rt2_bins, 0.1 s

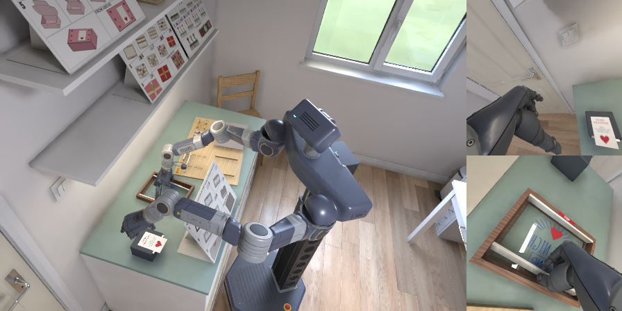R 521 -466 28, -29 -37 -88, 60 65 -47, 0, tips 15 39 124, 16 55 125, 7 45 63, -10 42 56, -22 42 51. L 692 42 403, 1 -14 -99, -100 8 -2, 64, tips 15 7 125, 15 -101 125, 6 -44 74, -9 -40 66, -21 -40 60. Base. Camera 611 697 1422, -25 -66 -70, -96 27 9

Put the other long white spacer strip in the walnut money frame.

0 128 127 128 124 132 131 254 128 128 128 128 128 128 128 128 128 128 128 128 128 128 128 128 128 128 128 128 128 86 128 128 128 128 128 128 128 128 128 128 128 128 128 128 128 128 128 128
